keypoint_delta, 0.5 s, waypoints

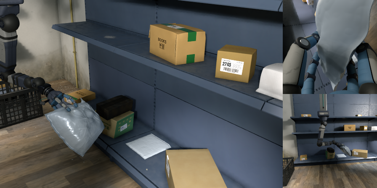R -395 723 1526, 76 47 -45, 7 63 78, 72, tips 0 -35 155, 37 25 151, 9 54 155, -41 -2 154. Base. Camera 1217, 0 38 93, 100 -1 0

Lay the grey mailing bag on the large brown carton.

R499500500502507511501489488t500527492i480485498m491478499r520502496 B500496500
